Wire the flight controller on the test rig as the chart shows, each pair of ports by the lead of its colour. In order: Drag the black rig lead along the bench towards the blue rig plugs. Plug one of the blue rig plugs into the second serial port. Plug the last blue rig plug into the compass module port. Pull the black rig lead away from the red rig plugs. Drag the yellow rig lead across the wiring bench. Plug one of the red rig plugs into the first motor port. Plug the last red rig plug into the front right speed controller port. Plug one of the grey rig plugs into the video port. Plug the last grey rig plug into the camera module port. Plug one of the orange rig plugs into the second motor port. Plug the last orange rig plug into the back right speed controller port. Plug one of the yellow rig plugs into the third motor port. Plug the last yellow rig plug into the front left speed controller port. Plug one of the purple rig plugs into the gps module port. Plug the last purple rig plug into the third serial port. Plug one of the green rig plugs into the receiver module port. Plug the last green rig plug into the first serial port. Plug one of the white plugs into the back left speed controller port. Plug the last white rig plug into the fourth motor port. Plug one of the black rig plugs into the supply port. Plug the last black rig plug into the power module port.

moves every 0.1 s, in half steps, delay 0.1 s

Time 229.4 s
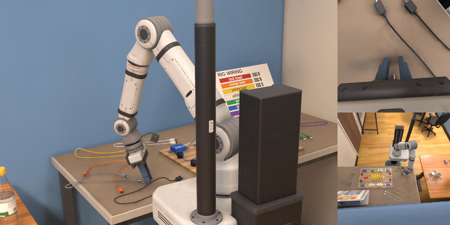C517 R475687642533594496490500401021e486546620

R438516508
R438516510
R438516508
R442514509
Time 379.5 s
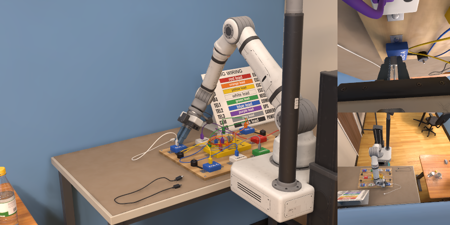C517 R504677715448579468552499415014e564555687

hold
hold
hold
R508472503503500496500
R513442508505498493500
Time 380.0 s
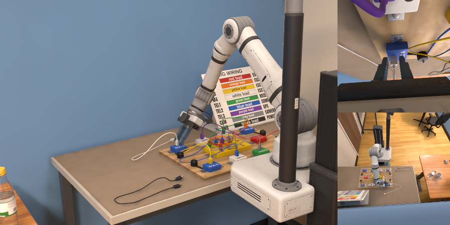C517 R504677715448579467552499415024e564555687

R515422510513498482500
R512424512519496469500
R506428515525496461500
R499434518527496460500
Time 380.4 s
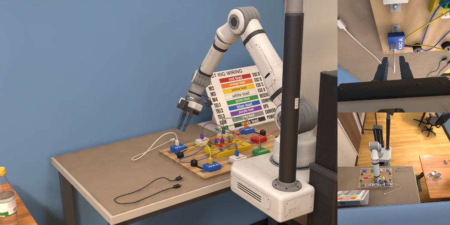C517 R507661717462589475554500416024e567545678

R490442527527496460500
R480452535529496458500
R470468546532496454500
R465482555534496453500
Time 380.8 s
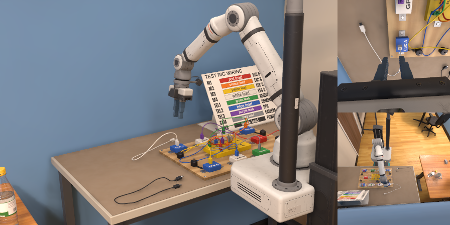C517 R504650723490599493557500418024e564541669

R459496562537496449500
R459506562539494450500
R460526556541494448500
R468546547541494448500
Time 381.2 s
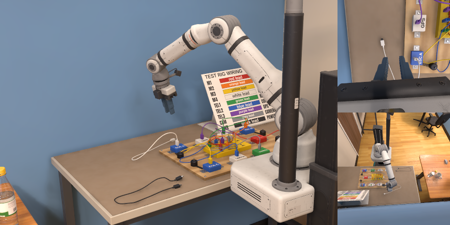C517 R495650735525595518560500420024e549552670

R478568537543494450500
R488580526542494452500
R497586520538494453500
R503586517533496459500
